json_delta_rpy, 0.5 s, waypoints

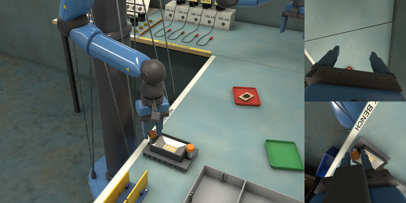R 220 -221 68, -1 0 -100, 64 77 0, 34. L 457 548 204, 4 2 -100, 96 -28 4, 94. Base. Camera 634 -848 712, -45 69 -57, 83 55 0

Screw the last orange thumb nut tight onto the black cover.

{"right": {"position": {"x": -0.6, "y": -0.4, "z": 0.1}, "rotation": {"roll": 0.0, "pitch": 0.0, "yaw": 23.3}, "grip": 0.00}, "base": {"forward": -0.1, "left": 0.1, "turn_left": 0.0}}
